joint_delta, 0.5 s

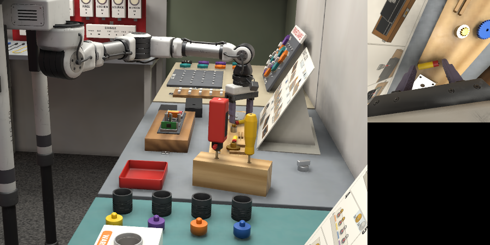R joints -68 90 91 78 -90 -89 40, 771 291 898, 0 1 -100, -78 -63 -1, 62. Torso joints 650. Base. Camera 719 -1506 1405, -8 96 -28, 100 9 2

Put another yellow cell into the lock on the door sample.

R500500500500500500500475 B500500500
